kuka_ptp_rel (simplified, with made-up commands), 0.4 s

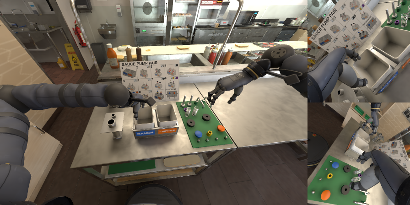R joints 86 63 -70 92 122 -89 -60, 487 -285 233, 0 0 -100, -5 100 0, 68, tips 15 5 124, 24 86 125, 6 89 125, -10 40 67, -21 39 60. L joints 91 43 -89 130 55 -83 80, 464 97 164, 1 -1 -100, -99 16 -1, 65, tips 15 -8 124, 24 -86 126, 6 -90 125, -10 -40 66, -22 -39 60. Torso joints 648. Base. Camera 131 4 562, 71 4 -71, 5 -100 0

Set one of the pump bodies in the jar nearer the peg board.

R: PTP_REL {A1 -0.37, A2 0.09, A3 -0.12, A4 0.09, A5 -0.12, A6 0.34, A7 -0.27}
R: GRIP(32.4)
R: SET_thumb({thumb_x -0.1, thumb_y 12.1, thumb_z -0.1})
R: SET_index({index_x 0.0, index_y -14.3, index_z -0.1})
R: SET_middle({middle_x 1.0, middle_y -14.2, middle_z 0.1})
L: PTP_REL {A1 -0.30, A2 13.71, A3 0.91, A4 -1.27, A5 16.41, A6 20.72, A7 -42.37}
L: GRIP(50.9)
L: SET_thumb({thumb_x -0.1, thumb_y 0.1, thumb_z 0.0})
L: SET_index({index_x 0.0, index_y 1.4, index_z 0.1})
L: SET_middle({middle_x 1.0, middle_y 1.8, middle_z 0.1})
SET_torso({t1 3.3})
